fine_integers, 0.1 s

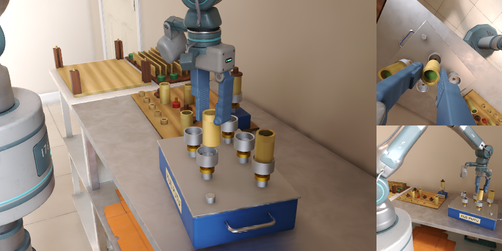R 567 -264 228, 1 0 -100, -64 76 -1, 36. Base. Camera 456 -1042 572, 9 90 -43, 99 -10 -1
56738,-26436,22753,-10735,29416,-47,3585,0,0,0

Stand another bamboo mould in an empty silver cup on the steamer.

56794,-26414,22770,-10733,29422,-31,2604,10,10,2
